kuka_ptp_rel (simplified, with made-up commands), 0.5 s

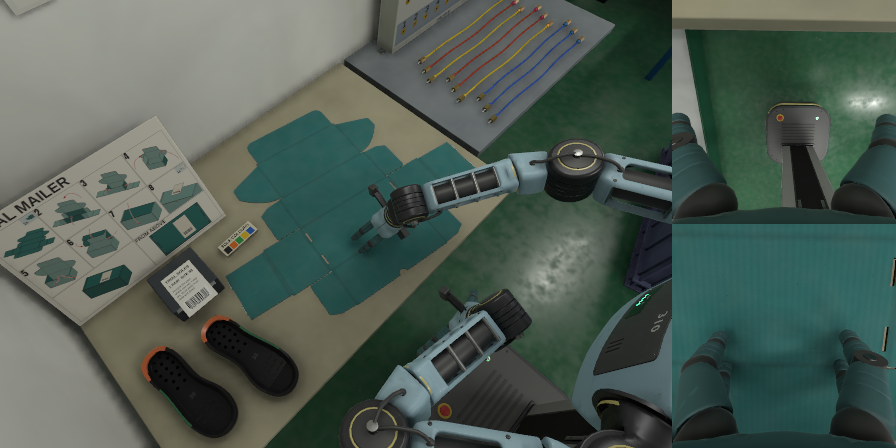R joints 76 -4 -100 50 -112 68 -21, 591 26 819, 30 -5 -95, -14 -99 0, 112, tips 19 -65 131, 19 66 131, -19 66 131, -19 -70 130. L joints 75 43 -106 138 -128 83 10, 304 103 839, 18 -1 -98, 0 -100 1, 112, tips 19 93 114, 19 -94 113, -19 -94 113, -19 94 113. Torso joints 693. Base. Camera 325 432 1722, 35 -33 -88, -70 -72 -1

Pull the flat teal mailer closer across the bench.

R: PTP_REL {A1 0.19, A2 10.77, A3 0.91, A4 18.36, A5 4.68, A6 4.95, A7 0.41}
R: SET_ring({ring_x 0.0, ring_y 3.8, ring_z 0.8})
L: PTP_REL {A1 -5.29, A2 0.73, A3 -7.73, A4 -3.51, A5 -17.78, A6 -3.71, A7 3.29}
SET_torso({t1 -1.2})
